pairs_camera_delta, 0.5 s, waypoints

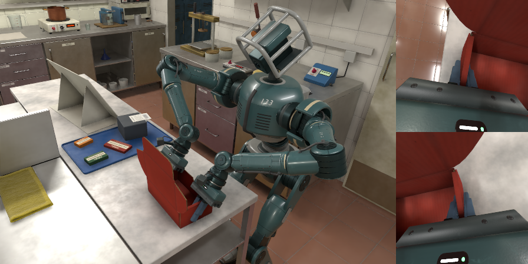R -143 180 1125, -53 84 6, -59 -42 69, 10. L -17 272 983, -51 85 9, -58 -43 69, 9. Base. Camera 751, 3 -87 -50

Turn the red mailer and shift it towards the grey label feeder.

R: position x=-1 y=+23 z=+12 rotation rx=+0.6 ry=-0.5 rz=-0.8 grip=-2 | L: position x=+1 y=+12 z=+4 rotation rx=-1.1 ry=-0.9 rz=+1.0 grip=-2 | base forward=+0 left=+0 turn_left=+0.0
